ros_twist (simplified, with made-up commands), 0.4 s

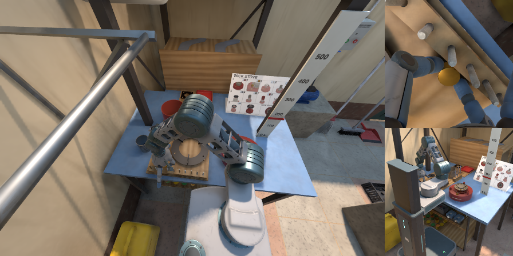R 299 373 30, 0 1 -100, -1 100 1, 28, tips 0 -23 158, 124 0 138, 0 24 158, -124 0 138. Base. Head 7 53. Camera 14 172 794, 60 7 -79, 12 -99 0

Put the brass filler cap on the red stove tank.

twist: {linear: {x: 0.000, y: 0.001, z: 0.014}, angular: {x: -0.01, y: 0.00, z: -0.01}}
gripper: {position: 0.011}
thumb: {thumb_x: 0.000, thumb_y: 0.015, thumb_z: -0.009}
index: {index_x: -0.018, index_y: 0.000, index_z: 0.014}
middle: {middle_x: 0.000, middle_y: -0.024, middle_z: -0.014}
ring: {ring_x: 0.020, ring_y: 0.000, ring_z: 0.015}
cmd_vel: {linear: {x: 0.000, y: 0.000}, angular: {z: 0.000}}
head: {pan: 0.00, tilt: 0.00}
